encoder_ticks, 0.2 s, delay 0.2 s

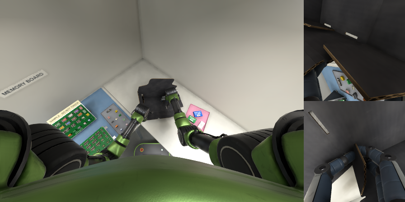R joints -9 11 71 -15 -78 -64, 563 -116 24, 25 42 -87, 11 88 46, 0, tips 0 -5 142, 12 10 144, -12 8 147. L joints -30 -10 102 1 -95 48, 423 94 73, 57 21 -80, -76 -23 -60, 80, tips 0 48 146, 12 -51 146, -12 -47 147. Torso joints 812. Base. Head 0 63. Camera 88 0 939, 46 0 -89, 0 -100 0
1940,2175,2854,1874,1163,1318,0,0,-5,142,12,10,144,-12,8,147,1706,1934,3209,2059,965,2594,80,0,48,146,12,-51,146,-12,-47,147,812,0,0,2048,2047,2765

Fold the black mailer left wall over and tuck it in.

1929,2182,2815,1863,1187,1337,0,0,3,139,12,-3,141,-12,-3,142,1729,1998,3169,2066,887,2510,66,0,41,146,12,-42,147,-12,-40,147,811,0,0,2048,2049,2765
